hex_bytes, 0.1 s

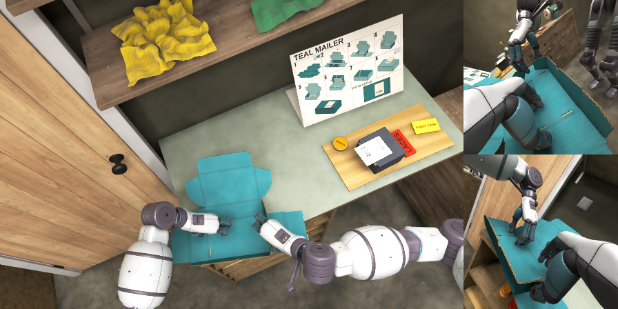R -48 1138 237, -21 95 23, -66 -31 68, 57, tips 21 18 154, 30 96 155, 6 96 154. L -246 1177 260, 0 100 1, -99 0 -11, 59, tips 22 -18 153, 30 -97 154, 6 -98 154. Base. Camera 1200, -13 90 42, 99 15 0

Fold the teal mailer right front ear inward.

89683C7FB84F8167DC8A5800800800800800800800800800800800800800800800A28800800800800800800800800800800800800
